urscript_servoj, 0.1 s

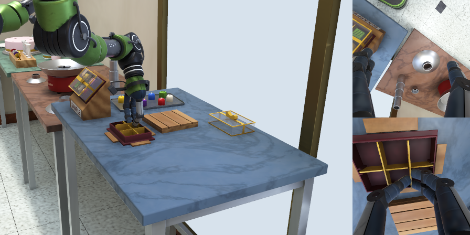R joints -33 7 76 -27 -105 -52, 423 -42 35, 1 9 -100, 13 99 10, 0, tips 0 -8 145, 12 7 146, -12 6 146. L joints 24 -10 121 -41 -104 -107, 339 411 203, 0 0 -100, -34 94 0, 126, tips 0 75 145, 12 -74 147, -12 -74 147. Torso joints 831. Base. Camera -229 -1088 490, 58 74 -34, 79 -61 2
servoj([-0.5770, 0.1147, 1.3308, -0.4628, -1.8349, -0.9015]) # right
rq_move(255) # right
set_thumb([0.000, -0.008, 0.145]) # right
set_index([0.012, 0.007, 0.146]) # right
set_middle([-0.012, 0.006, 0.146]) # right
servoj([0.4121, -0.1676, 2.1142, -0.7230, -1.8160, -1.8628]) # left
rq_move(0) # left
set_thumb([0.000, 0.075, 0.145]) # left
set_index([0.012, -0.074, 0.147]) # left
set_middle([-0.012, -0.074, 0.147]) # left
set_torso([0.831])
set_base([0.000, 0.000, 0.0000])

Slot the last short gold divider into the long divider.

servoj([-0.5764, 0.1181, 1.3155, -0.4624, -1.8235, -0.8961]) # right
set_thumb([0.000, 0.002, 0.140]) # right
set_index([0.012, -0.001, 0.143]) # right
set_middle([-0.012, -0.002, 0.143]) # right
servoj([0.4120, -0.1669, 2.1132, -0.7231, -1.8161, -1.8626]) # left
